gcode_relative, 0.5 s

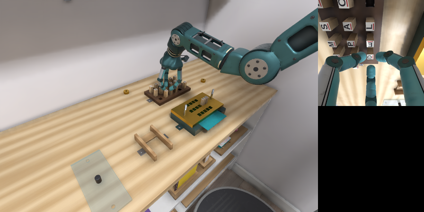R 578 85 872, -2 15 -99, -90 42 9, 22, tips 0 -20 153, 16 10 152, -17 10 153. Base. Camera 95 487 1261, 62 -47 -63, -58 -81 2

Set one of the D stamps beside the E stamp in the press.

G91 G1 X0.7 Y0.0 Z-16.3 A0.0 B0.0 C0.0 S22.0
